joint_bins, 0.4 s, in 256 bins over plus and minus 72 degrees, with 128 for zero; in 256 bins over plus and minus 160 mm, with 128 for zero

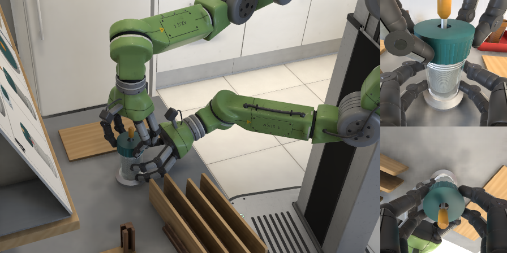R joints -34 37 42 19 138 120 -142, 568 123 107, 1 -1 -100, 70 -71 1, 41, tips 19 -28 146, 18 29 146, -18 29 146, -18 -28 146. L joints -29 -26 33 80 98 53 -28, 563 121 43, 92 25 -30, 26 -97 0, 42, tips 18 29 146, 18 -29 146, -18 -29 146, -18 30 146. Torso joints 658. Camera 708 989 865, -23 -74 -63, -97 25 6

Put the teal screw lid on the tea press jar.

128 128 126 128 129 126 129 52 128 128 128 128 128 128 128 129 129 128 128 128 128 128 128 128 128 128 128 56 128 128 128 128 128 128 128 128 128 128 128 128 128
